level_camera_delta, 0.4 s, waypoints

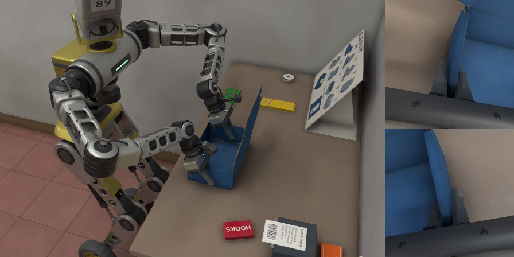R 57 962 923, 45 88 -17, -36 0 -93, 9. L 143 950 1141, 47 86 -18, -36 0 -93, 9. Base. Camera 985, 0 63 78, 100 1 0

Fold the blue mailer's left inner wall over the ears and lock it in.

R501512499499501498495 L500503495512501496511 B500500500
